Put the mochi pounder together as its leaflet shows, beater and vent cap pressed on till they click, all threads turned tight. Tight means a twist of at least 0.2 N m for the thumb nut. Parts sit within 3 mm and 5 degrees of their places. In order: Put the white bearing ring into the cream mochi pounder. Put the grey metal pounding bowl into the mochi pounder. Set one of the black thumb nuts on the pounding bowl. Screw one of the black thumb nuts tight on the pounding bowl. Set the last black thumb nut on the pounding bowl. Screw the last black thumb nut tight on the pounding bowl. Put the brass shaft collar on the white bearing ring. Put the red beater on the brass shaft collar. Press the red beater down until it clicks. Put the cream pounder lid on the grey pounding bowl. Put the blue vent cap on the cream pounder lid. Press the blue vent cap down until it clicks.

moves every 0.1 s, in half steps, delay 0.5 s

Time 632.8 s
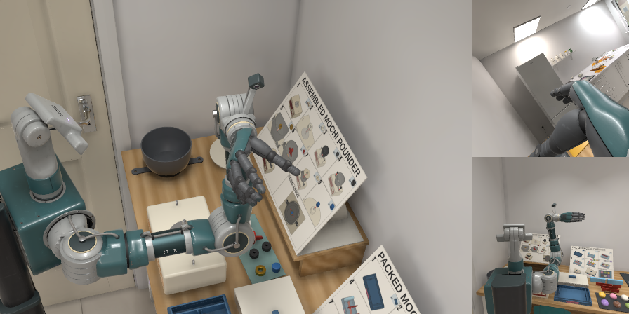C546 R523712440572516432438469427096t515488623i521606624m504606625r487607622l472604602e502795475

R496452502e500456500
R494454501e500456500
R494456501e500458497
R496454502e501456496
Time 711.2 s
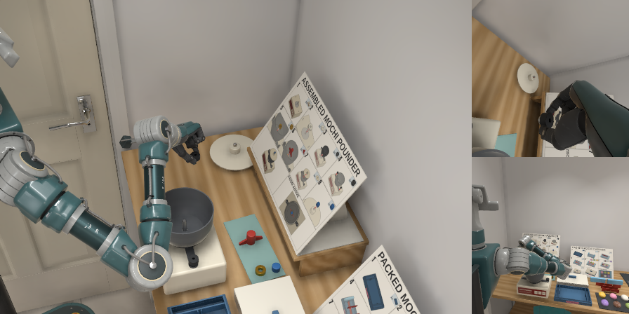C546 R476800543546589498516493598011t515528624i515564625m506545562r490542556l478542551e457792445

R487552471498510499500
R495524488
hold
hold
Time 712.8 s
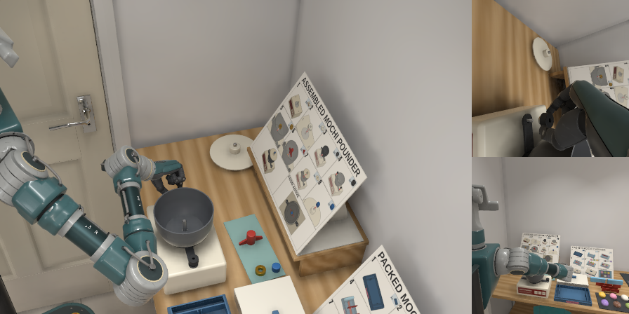C546 R465827533543589484546494589011t515528624i515564625m506545562r490542556l478542551e453794440

Re522444508
R497498500e521444506
Re518446512
R497498500e512460507
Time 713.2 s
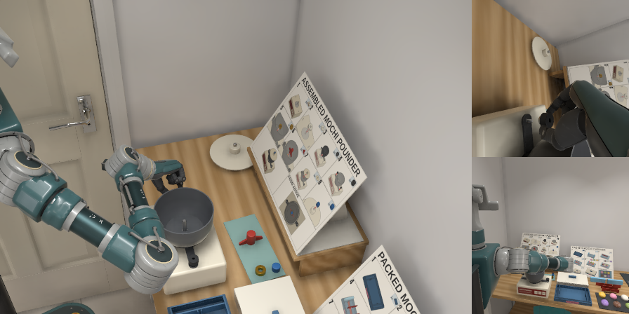C546 R465827533543589484546494588011t515528624i515564625m506545562r490542556l478542551e459783441

Re504482501
hold
hold
hold
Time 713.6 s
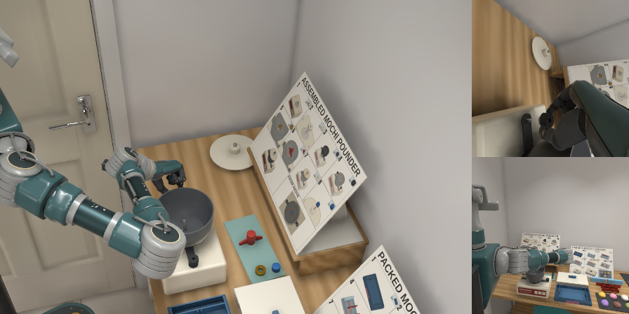C546 R465827533543589484546494588011t515528624i515564625m506545562r490542556l478542551e464772443

R496510502499500502500
R493522505497500503500
R492524504
R493520502499500502500
R494520501
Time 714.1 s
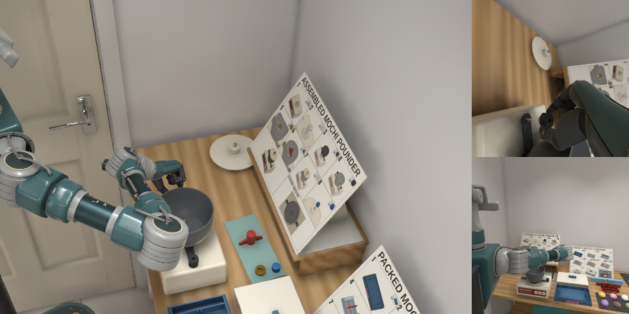C546 R465827533542589484546494588011t515528624i515564625m506545562r490542556l478542551e466767445

R497518500
R499512502
R499504502
hold
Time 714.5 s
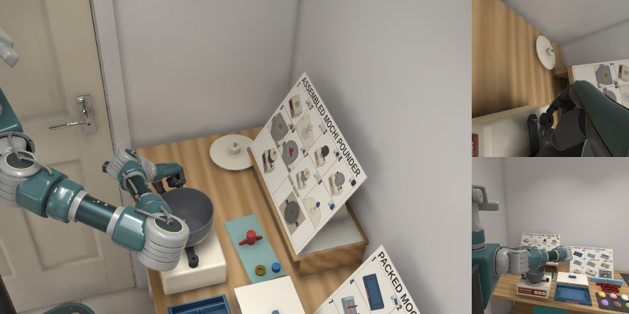C546 R464831534541590482546496588011t515528624i515564625m506545562r490542556l478542551e466769446

hold
R497502503500510500500
R499502504500522500500e507506526
R499502504500530500500
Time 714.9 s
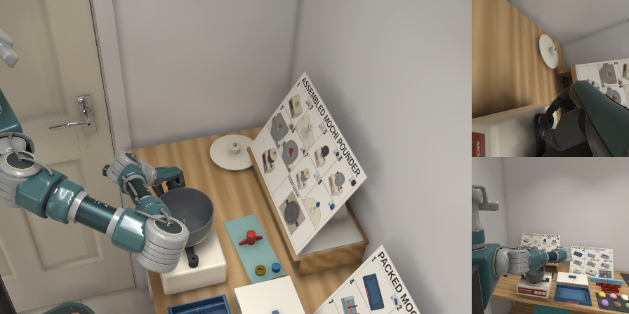C546 R464834533541590482547496588011t515528624i515563625m506545562r490542556l478542551e465771446

R500500503498534499500t503521493i503482494r500501499
R500500503500536497500
R500500503501536498500
R500500503500536500500
R500500503498536499500
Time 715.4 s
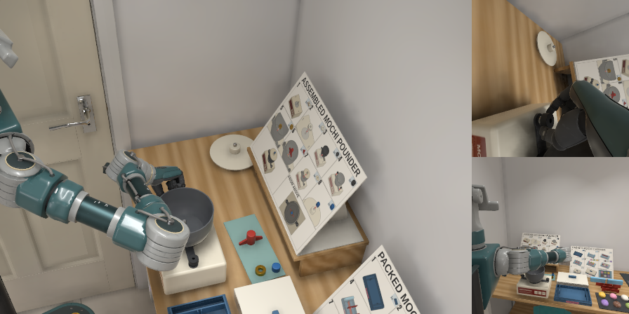C546 R464834533539590480553496585011t514528624i515563625m506545562r490542556l478542551e466772449

R500500503498536499500t504522493e501514542
R500500503500534500500
R500500503500532500500
R500500500498528499500
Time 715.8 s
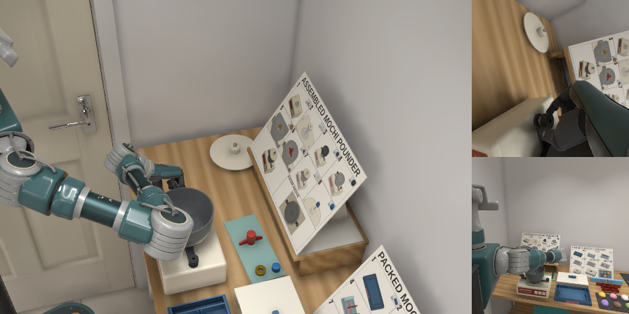C546 R464834534533590471572496570011t513528624i515563625m506545562r490543556l478542550e467775457

R499500502498518499500
hold
hold
Rt504517495i502487496
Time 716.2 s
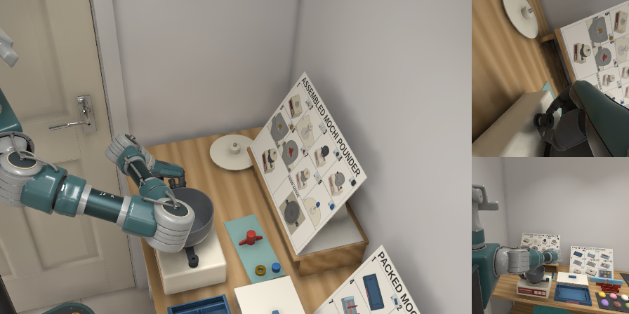C546 R464834534526590464585497552011t513528624i515563625m506545562r490543556l478542550e467779465

Rt501506499i501495499
Rt500499500i500501500
Rt500499500i500501500
Rt500498500i500502500
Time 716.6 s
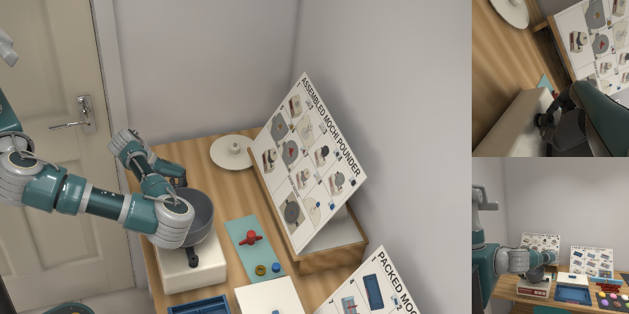C546 R464834534520590460592497538011t514528624i515563625m506545562r490543556l478542550e467781469

Rt500498500i500502500
Rt500497500i500503500
hold
Rt501499500i500502500m500499505r500499502l500499501
Ri500502500m500498507r500498506l500498505
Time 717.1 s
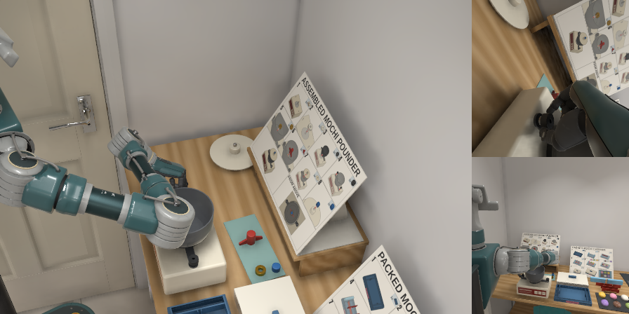C546 R465834534520590460592497538014t513525624i515565625m506545562r490543556l478542550e467781469

R497498500498500499500m500498507r500499504l500499504
R496498502491504495500t501500500m500500503r500499506l501499506e504494521
R493500505484506492500m500500502r500499505e512466551
R495500509476508488500m500500502r500499505l501499504e519424588
R496498507473508486500m500500502r500500502l500500502e512404608
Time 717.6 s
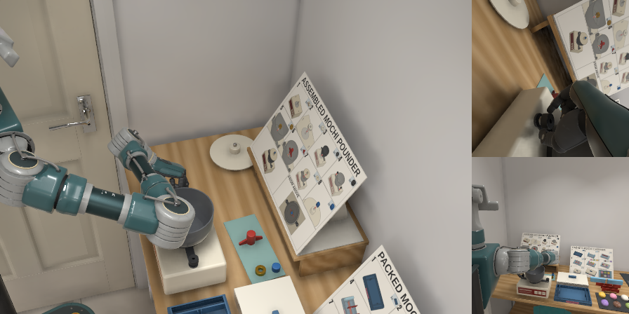C546 R465834534520590460592497538018t514523624i515568625m506544564r490543556l478541551e467781469

R498496506470510486500m500500502r500500501l500500501e499414608
R496498505469510487500m500500502e487434601
R497498503472510490500m500501502e480452587
R497498503476508491500e480466569
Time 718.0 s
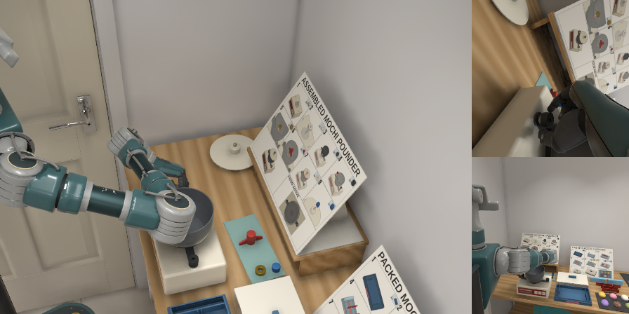C546 R464834533521587454593496536018t515523624i515570625m506543570r490540563l479539557e468779474

R496498502485504496500
R496500502
hold
hold
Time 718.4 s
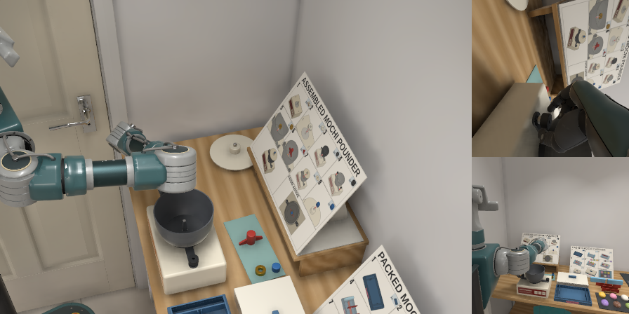C546 R464834534525575438595495532018t515523624i515570625m506542572r490540566l478539559e469762496

R485502475
R478504454e504482493
R509504466e501462498
R543500504e498462506
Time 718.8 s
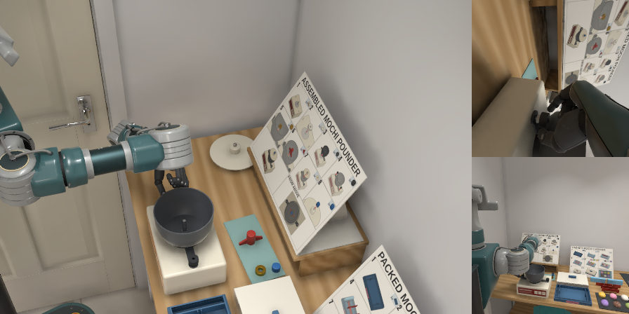C546 R464834534525564427596495528019t515523624i515570625m507543574r490540566l478539559e466757505

R531498554
R494500583e476508558
R454498563501500498500t502503500e473514558
R438496516t504509499
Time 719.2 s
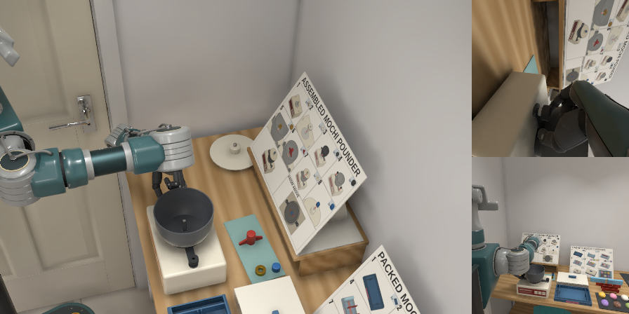C546 R463834531525564428596495528020t515523624i515572625m507543574r490540566l478539559e466756503

R461500450t501504500
R502498416t500501500
R542500436
R555502480i499490499
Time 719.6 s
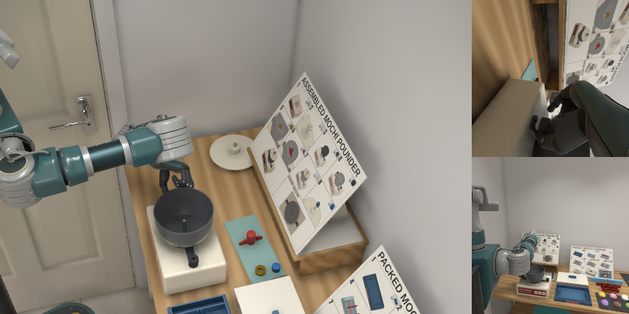C546 R467835535525564427596495528027t512515625i515570625m507543574r490540566l479539559e464753509

R533498548e491496524
R493498585i500499500e476508558
R453500565i500501500e473512558
R438498516t503509499e487516525
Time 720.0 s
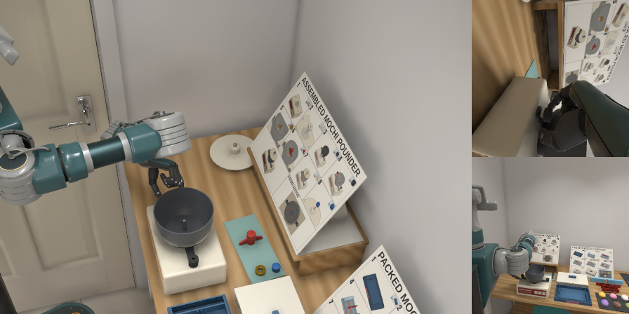C546 R460834532526564428596494529022t515524624i516579626m507543574r490540566l479539559e465753508

R462498451e510502482
R503500414t500501500
R542500436t500499500i500498500
R555500480i499490499
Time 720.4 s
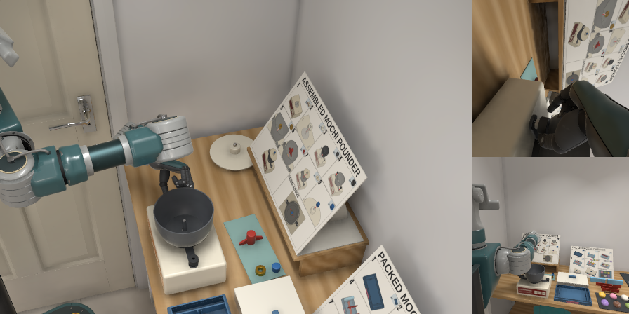C546 R467835535525564427596495528026t512516625i515570625m507543574r490540566l479539559e464752509

R532498549i500496500
R493500585i500499500
R453500565e473512558
R439498518t504508500e485506531
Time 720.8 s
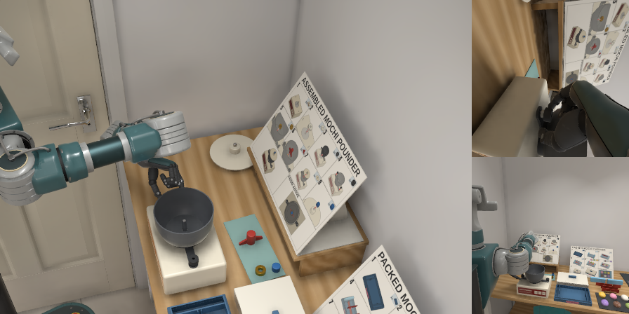C546 R460834535526565428595493529021t515524624i516577626m507543574r490540566l479539559e464753509

R462500451
R502500416
R542500436
R556502479i499490499
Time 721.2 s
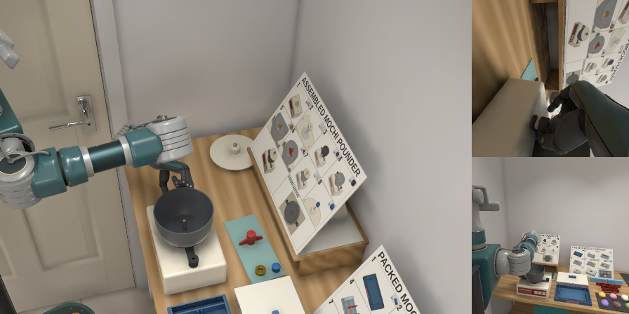C546 R467835535525564427596495528026t511516625i515570625m507543574r490540566l479539559e464753509

R532498547t500499500
R493498585i500499500e476510558
R454498566e473510558
R439498518t503508499i500501500
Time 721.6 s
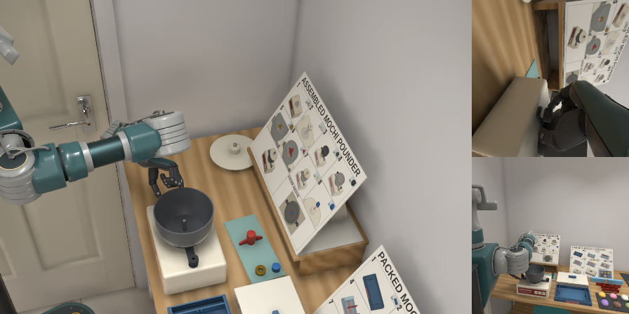C546 R460834533526564428596494529022t515524625i516579626m507543574r490540566l479539559e464753509

R461500450
R502500416t500501500
R542498436i500498500
R555500480i499490499
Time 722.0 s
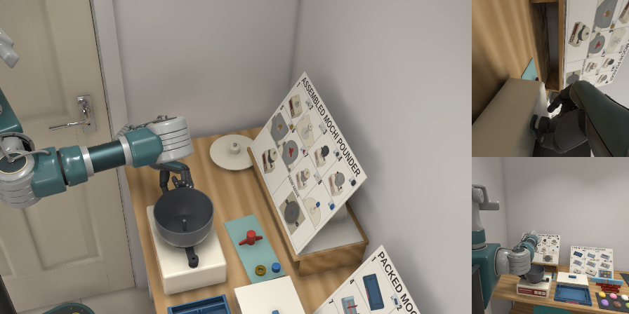C546 R467835535525564427596495528026t512516625i515570625m507543574r490540566l479539559e464753509

R533498548i500496500e491496524
R494500586i500499500e475508559
R451500566e473512558
R438498516t504509499e487516525
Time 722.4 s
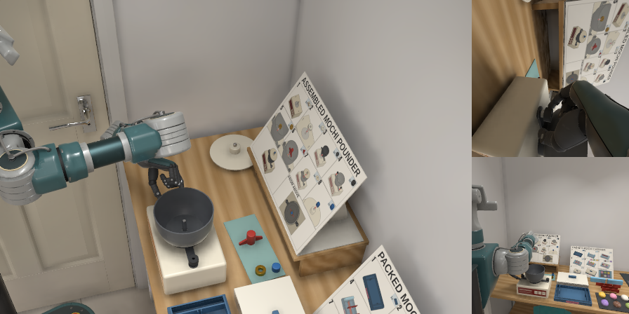C546 R460835532526564428596494529023t515523624i516579626m507543574r490540566l479539559e464753509

R464498450e511502480
R503500414t500501500
R541500438
R555500480i500490499
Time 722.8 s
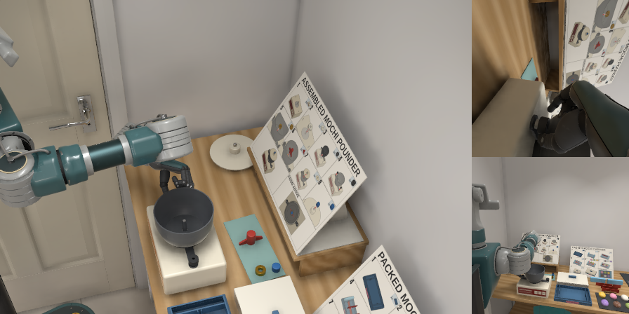C546 R467835535525564427596495528026t512515625i515570625m507543574r490540566l479539559e464752510

R533498548
R493500585i500499500
R451500566i500501500e473514558
R439498518t505508499
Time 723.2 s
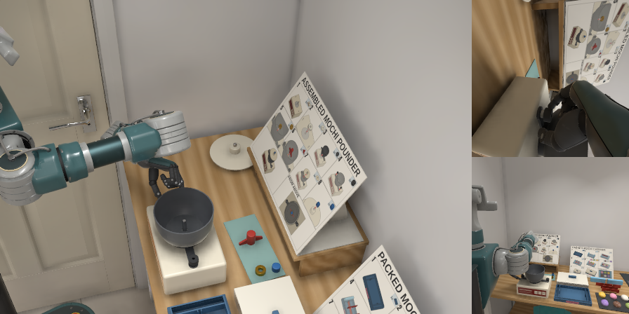C546 R461835532526564428596494529022t515524624i515579626m507543574r490540566l479539559e464753509

R462500451t502503499
R502500416
R541498438
R555500480i499490499
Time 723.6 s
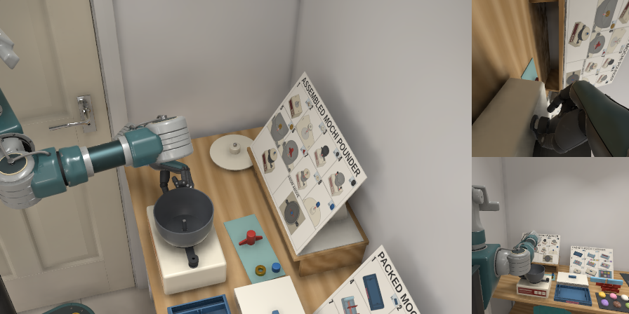C546 R468835533525564427596495528024t512518625i515569625m507543574r490540566l479539559e464753509

R533498548e491496524
R493500585t499499500i499499500e476508558
R453500567e473512558
R441498522t503509499i500501500e485512531
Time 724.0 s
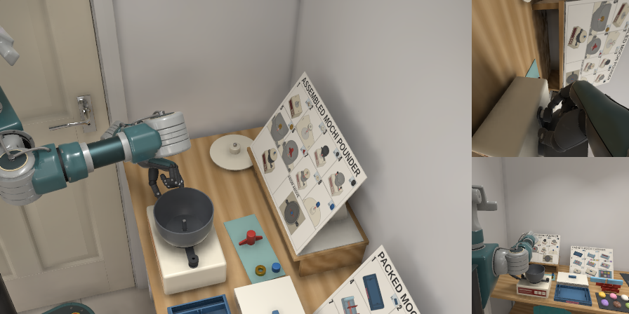C546 R460835532526564428596494529022t516524624i516579626m507543574r490540566l479539559e464753509

R473498476t501503500e506500492
R514500457
R525500469
hold
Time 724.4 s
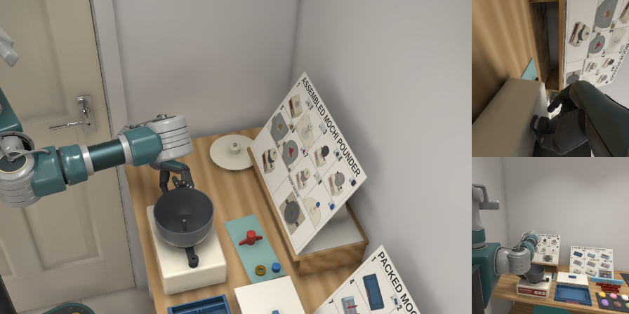C546 R467835535525564427596495528026t512516625i515570625m507543574r490540566l479539559e464752510

R499498502
hold
R495498496
R487500474
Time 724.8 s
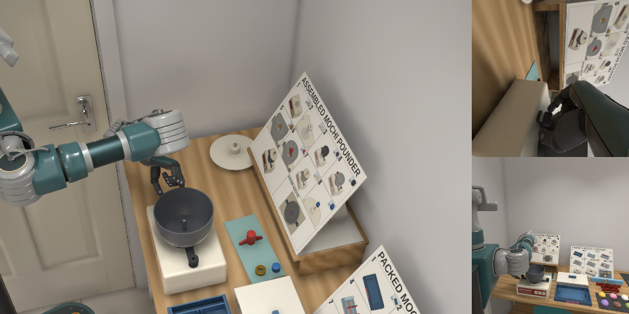C546 R461835536525564427596494528018t515523624i515571625m507543574r490540566l479539559e463753511

R484500456
R511500470i500499500
R543500504
R531500554
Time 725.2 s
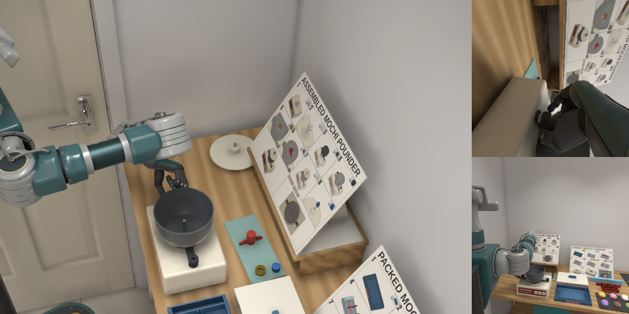C546 R464835534525564427596494528019t515523624i515571625m507543574r490540566l479539559e464753509

R494500583e476508558
R454498563
R438496516t505509499
R461500450t502503500
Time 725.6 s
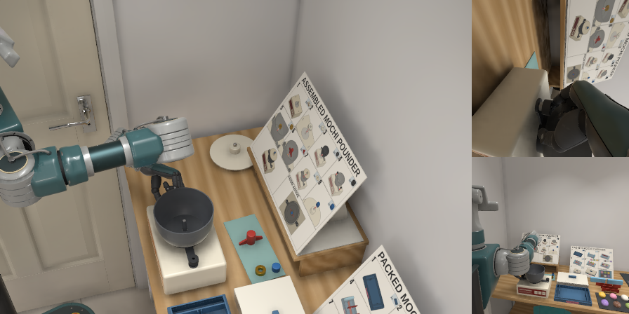C546 R462835528525564427596494528019t515523624i515572625m507543574r490540566l479539559e466752505

R502500416t500501500
R542500436e522478451
R555502480i499490499e512480473
R532498549
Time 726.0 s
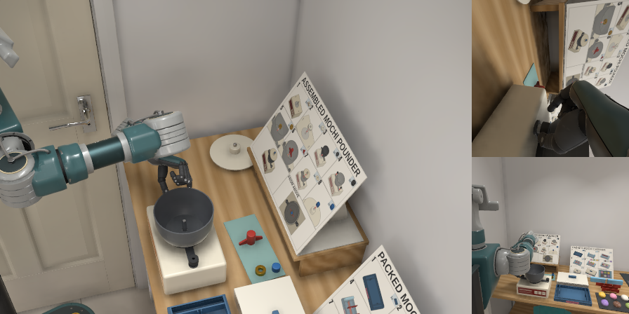C546 R464835539525564427596494528021t514521625i515570625m507543574r490540566l479539559e462753513

R493498585i500499500
R453498565
R439498518t504508499i500501500
R461500450e510500482
